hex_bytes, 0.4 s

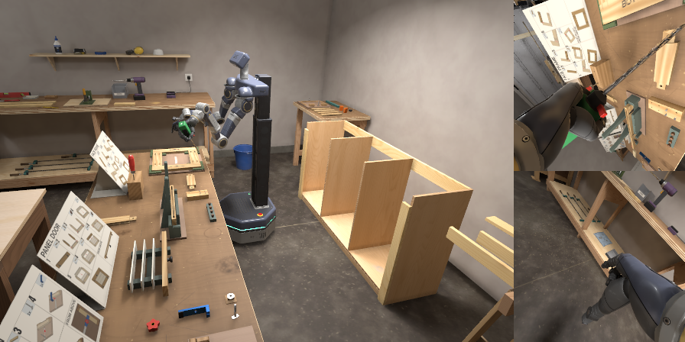R -668 884 2614, -10 100 0, -74 -7 67, 72, tips 15 -12 123, 15 105 124, 6 43 74, -10 40 66, -21 39 60. L -393 641 1791, 15 47 -87, 93 -38 -5, 0, tips 16 -37 119, 21 -51 123, 5 -43 120, -12 -46 120, -29 -56 109. Base. Camera 924, 1 42 91, 100 -3 0

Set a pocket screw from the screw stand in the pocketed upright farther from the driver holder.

800800800800800800405800800800800800800800800800800800800800800800BA572B6A09ACA595EEFFF800800800800800800800800800800800800800800800800800800
